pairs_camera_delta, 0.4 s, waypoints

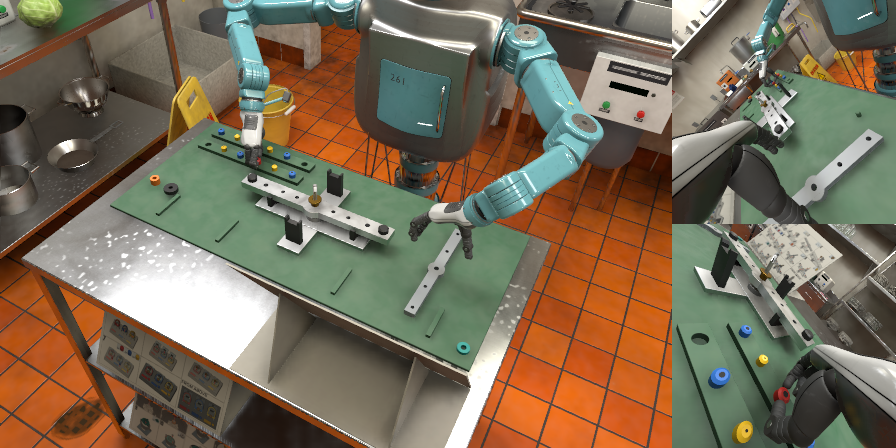R -211 -162 1539, -1 71 70, -12 69 -71, 11, tips 18 28 106, 18 63 108, 6 44 74. L 225 41 1221, -2 72 70, 86 36 -36, 96, tips 15 12 123, 21 -105 124, 4 -106 125. Base. Camera 978, 1 -72 -70

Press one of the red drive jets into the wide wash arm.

R: position x=+0 y=-1 z=+1 grip=-5 thumb thumb_x=+0 thumb_y=+2 thumb_z=-1 index index_x=+1 index_y=-4 index_z=-1 middle middle_x=+0 middle_y=+0 middle_z=+0 | L: position x=+1 y=+1 z=+0 thumb thumb_x=+0 thumb_y=+0 thumb_z=+0 index index_x=+0 index_y=+0 index_z=+0 middle middle_x=+0 middle_y=+0 middle_z=+0 | base forward=+0 left=-1 turn_left=+0.0
